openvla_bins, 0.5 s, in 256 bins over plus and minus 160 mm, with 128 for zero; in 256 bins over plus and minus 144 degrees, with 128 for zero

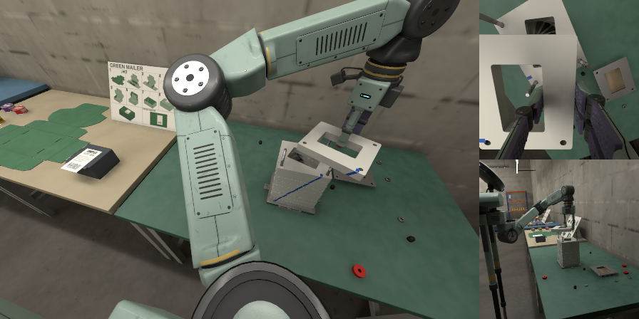R 275 -61 444, 1 70 71, 68 -52 51, 37. Base. Camera 571, 0 -70 -71

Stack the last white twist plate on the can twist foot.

85 99 168 128 113 113 59 128 128 128
